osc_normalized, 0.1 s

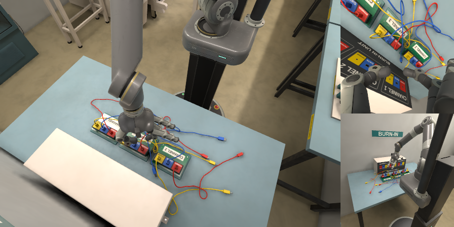R 599 -58 189, 15 10 -98, -61 80 -1, 28, tips 0 -27 158, 30 124 157, 0 24 160, -30 125 157. Base. Camera 778 136 839, -44 -20 -87, -43 90 1

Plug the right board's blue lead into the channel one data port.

[-0.011, -0.012, -0.001, -0.008, 0.024, 0.036, 0.63, 0.000, 0.000, 0.000, 0.000, 0.000, 0.000, 0.000, 0.000, 0.000, 0.000, 0.000, 0.000, 0.000, 0.000, 0.000]
